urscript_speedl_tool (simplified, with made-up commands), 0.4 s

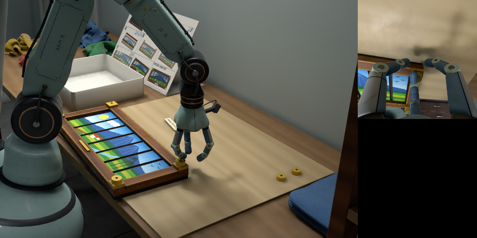R 43 693 1231, 0 100 0, 19 0 -98, 31, tips 0 -26 146, 22 14 146, -18 1 142. Base. Camera 1561, 1 43 90, 100 -2 0

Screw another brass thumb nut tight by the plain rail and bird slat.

speedl(in_tool([0.000, 0.000, 0.000, 0.00, 0.00, 0.00]), a=5)
rq_move(169)
set_thumb([0.000, -0.003, 0.003])
set_index([0.000, 0.000, 0.000])
set_middle([-0.014, 0.024, 0.004])
set_base([0.000, 0.000, 0.000])
